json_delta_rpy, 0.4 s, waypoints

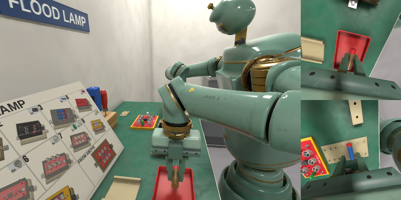R 364 -78 839, -1 0 -100, -100 0 1, 32. L 371 359 832, 1 -1 -100, -100 1 -1, 17. Base. Camera 364 729 1137, 17 -95 -27, -99 -17 -3

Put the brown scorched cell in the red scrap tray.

{"right": {"position": {"x": -1.0, "y": -3.7, "z": -37.7}, "rotation": {"roll": -0.3, "pitch": -0.1, "yaw": -0.7}}, "left": {"position": {"x": 1.1, "y": 0.4, "z": -30.7}, "rotation": {"roll": 0.2, "pitch": 0.1, "yaw": 0.7}, "grip": 0.00}, "base": {"forward": 0.1, "left": 0.1, "turn_left": 0.0}}
